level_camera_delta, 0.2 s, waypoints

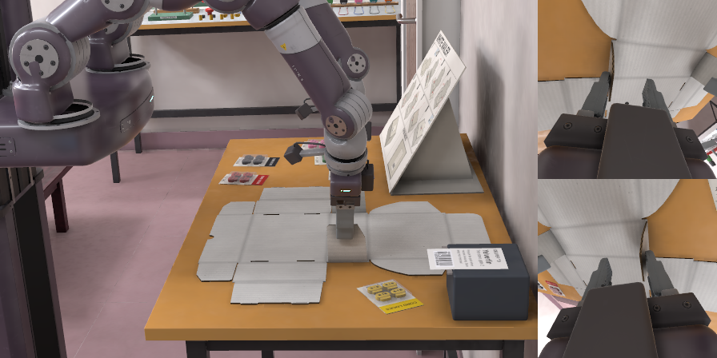R 100 578 1431, -1 94 35, -9 35 -93, 52. L 119 577 1635, -8 94 -33, -8 -34 -94, 51. Base. Camera 652, -2 33 94, 100 5 0

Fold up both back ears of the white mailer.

R502502529500501495499 L496503471499498495499 B500500500
